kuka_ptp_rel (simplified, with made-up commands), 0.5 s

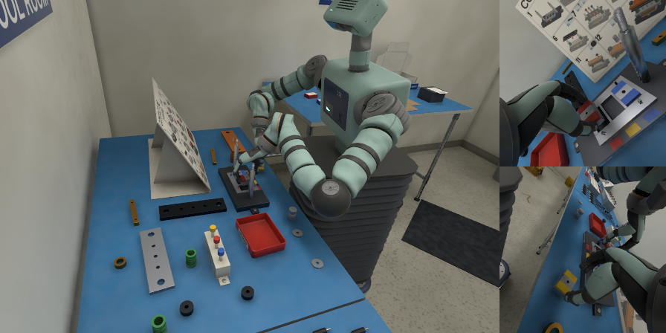R joints 51 39 -51 128 80 -87 35, 361 -6 53, 0 0 -100, 27 96 0, 50, tips 13 8 105, 18 70 105, 4 71 105. L joints 56 49 -53 133 78 -130 132, 440 132 74, 0 0 -100, -99 -14 0, 34, tips 12 -15 104, 20 -62 105, 5 -62 105. Torso joints 203. Base. Camera 629 914 619, -21 -82 -53, -98 20 7

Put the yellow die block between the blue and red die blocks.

R: PTP_REL {A1 -0.99, A2 -0.24, A3 -0.56, A4 0.15, A5 -1.38, A6 0.39, A7 -0.24}
R: GRIP(50.1)
L: PTP_REL {A1 -1.59, A2 0.18, A3 0.14, A4 0.19, A5 -3.14, A6 1.99, A7 -1.54}
L: GRIP(19.5)
